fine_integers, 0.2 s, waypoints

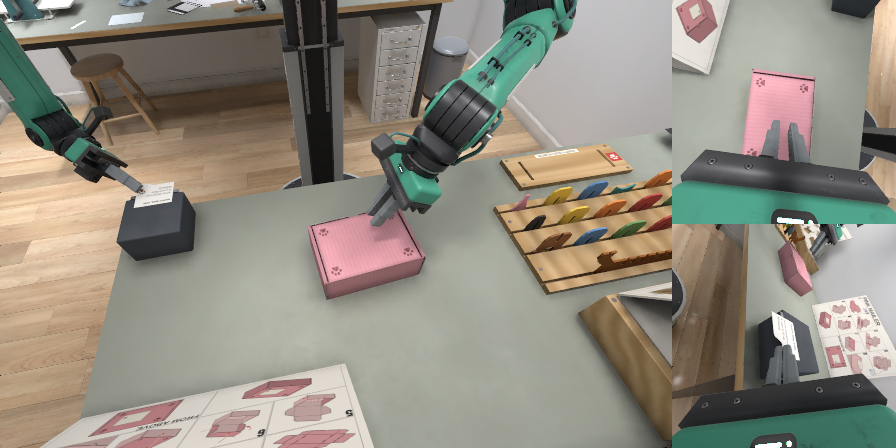R 337 -451 84, 59 71 -38, 53 2 85, 0. L 554 18 138, 1 -47 -88, -100 -3 0, 13. Base. Camera 881 -108 579, -59 10 -80, 19 98 -2
33673,-45148,8449,12974,21249,16501,8,55411,1845,13755,19818,-19179,4937,1306,0,0,0

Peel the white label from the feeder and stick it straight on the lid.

33638,-45153,8608,12832,21422,16054,0,55409,1848,13751,19842,-19178,4911,1306,8,4,0
